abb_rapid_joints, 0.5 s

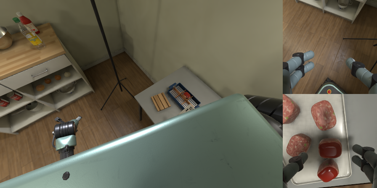R joints -52 62 56 -69 35 -159, 52 -704 84, 1 -1 -100, 18 -98 1, 84, tips 0 -51 145, 12 50 147, -12 50 146. L joints -20 6 115 -13 -71 130, 399 327 169, 41 29 -87, 58 -82 0, 59, tips 0 39 145, 12 -37 147, -12 -38 147. Torso joints 935. Base. Camera 111 -24 877, 43 -16 -89, -35 -94 0
T_ROB_R: MoveAbsJ [-51.5,62.3,55.5,-69.3,35.5,-159.2], vmax, fine, tool0;
T_ROB_R: g_MoveTo 83.9;
T_ROB_R: Set_thumb [0.0,-50.8,145.2];
T_ROB_R: Set_index [11.5,50.2,146.5];
T_ROB_R: Set_middle [-11.5,50.2,146.4];
T_ROB_L: MoveAbsJ [-20.4,6.2,115.4,-13.1,-71.4,130.2], vmax, fine, tool0;
T_ROB_L: g_MoveTo 59.5;
T_ROB_L: Set_thumb [0.0,39.0,145.4];
T_ROB_L: Set_index [11.5,-37.4,146.9];
T_ROB_L: Set_middle [-11.5,-37.7,146.5];
Set_torso [935.1];
Set_base [0.0,0.0,0.0];

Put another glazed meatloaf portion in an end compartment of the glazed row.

T_ROB_R: MoveAbsJ [-38.2,54.8,44.5,-79.6,39.8,-164.5], vmax, fine, tool0;
T_ROB_R: g_MoveTo 50.5;
T_ROB_R: Set_thumb [0.0,-34.2,145.2];
T_ROB_R: Set_index [11.5,34.0,146.6];
T_ROB_R: Set_middle [-11.5,34.0,146.4];
T_ROB_L: Set_thumb [0.0,39.5,145.5];
T_ROB_L: Set_index [11.5,-37.1,146.4];
T_ROB_L: Set_middle [-11.5,-37.4,146.3];
